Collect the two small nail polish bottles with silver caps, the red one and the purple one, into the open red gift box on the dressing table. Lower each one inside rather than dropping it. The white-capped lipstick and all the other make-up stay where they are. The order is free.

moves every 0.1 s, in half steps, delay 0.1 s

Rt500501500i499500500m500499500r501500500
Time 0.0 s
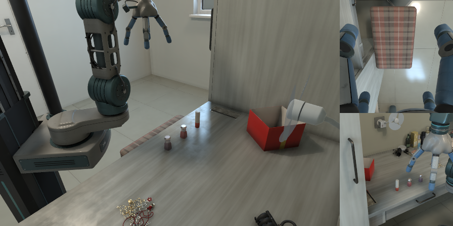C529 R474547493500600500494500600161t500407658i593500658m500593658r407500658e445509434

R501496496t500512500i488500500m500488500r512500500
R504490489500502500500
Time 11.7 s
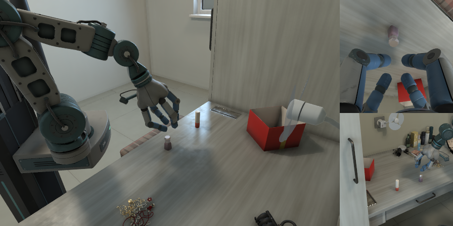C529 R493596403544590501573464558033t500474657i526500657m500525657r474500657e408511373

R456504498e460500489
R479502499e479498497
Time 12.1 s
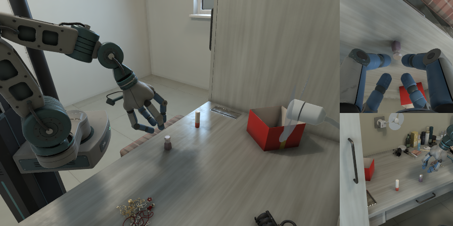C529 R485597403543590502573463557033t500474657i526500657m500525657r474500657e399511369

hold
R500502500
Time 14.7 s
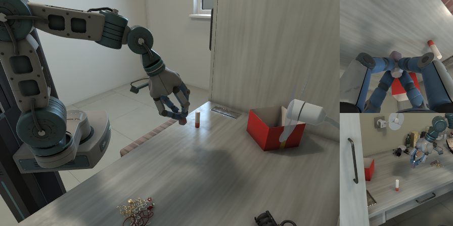C529 R508587406541591506569465563015t500483657i517500657m500518657r483500657e413509379

R610492516502486500500
R610498516502486500500
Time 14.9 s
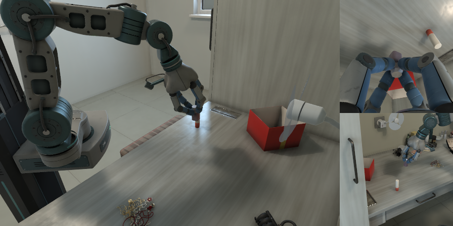C529 R519585408540591508566465566015t500483657i517500657m500518657r483500657e423510382

R611500518500484500500
R611500518500484498500e603532519
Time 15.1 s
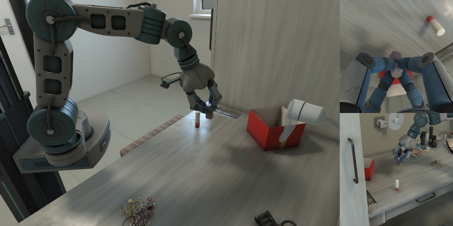C529 R531585410538592511563465570015t500483657i517500657m500518657r483500657e435512384

R611500518501484498500e604540515
R610500516501484498500
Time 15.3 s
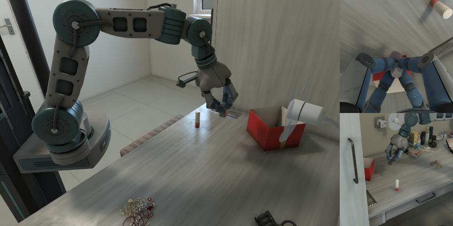C529 R543585412537592513558466574015t500483657i517500657m500518657r483500657e446515386

R613502517501486498500
R611500519501486498500
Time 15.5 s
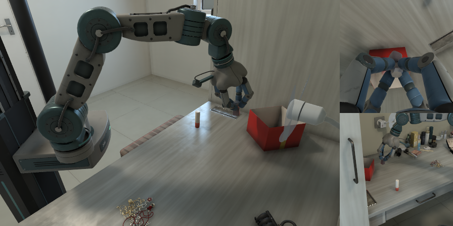C529 R555585413536592516554465577015t500483657i517500657m500518657r483500657e458520388

R609500518503488497500
R600500516503490497500
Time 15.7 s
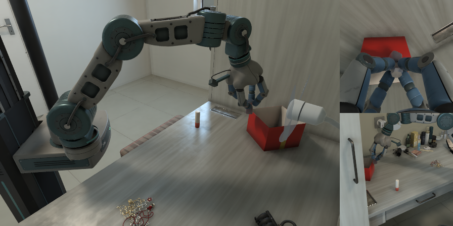C529 R567585416535592518550465579015t500483657i517500657m500518657r483500657e471525390

R589500512501492498500
R568498509500494498500
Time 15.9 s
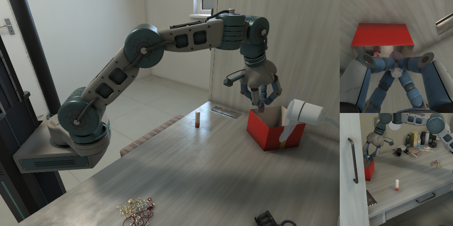C529 R575585417535592520548464580015t500483657i517500657m500518657r483500657e483531393

R544500504
R531498499501498498500
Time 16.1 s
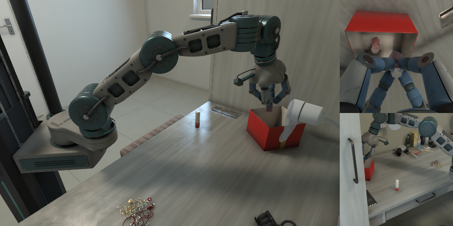C529 R583585418534592521545465582015t500483657i517500657m500518657r483500657e492536396

R520498499m501488494e535514527
Re519508518
